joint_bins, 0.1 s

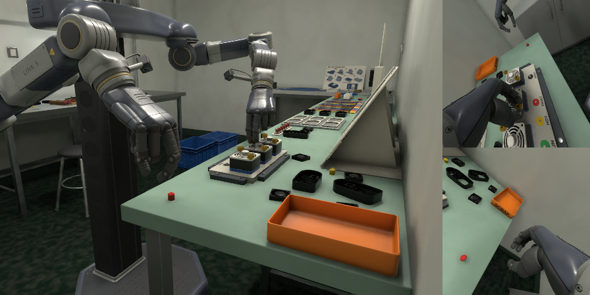R joints 87 66 -67 104 66 -80 7, 452 -415 100, -1 0 -100, 100 0 -1, 24, tips 15 28 125, 24 66 126, 7 66 126, -10 40 66, -21 39 59. L joints 31 98 -101 95 106 -42 -15, 462 -3 70, 0 1 -100, -29 96 0, 7, tips 16 -36 123, 24 -58 125, 6 -57 125, -10 -43 56, -22 -42 51. Torso joints 477. Base. Camera 775 -791 267, -45 85 -26, 88 47 0

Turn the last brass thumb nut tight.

128 128 128 128 128 128 128 64 128 128 128 128 128 128 128 128 128 128 128 128 128 128 128 123 118 138 113 140 105 88 0 128 128 128 128 128 128 128 128 128 128 128 128 128 128 128 128 128 128 128
